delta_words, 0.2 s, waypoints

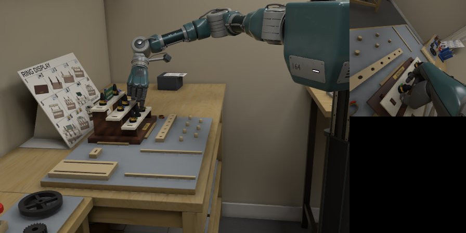R -137 381 1341, -12 99 -1, 6 0 -100, 17, tips 15 24 124, 16 70 126, 7 42 71, -10 40 64, -22 41 56. Base. Camera 478, -1 30 95, 100 4 0

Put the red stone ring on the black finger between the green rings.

R left 1 up 14 away 1 close 1t500500500i500500500m499501502r500500501l500500501 B500500500
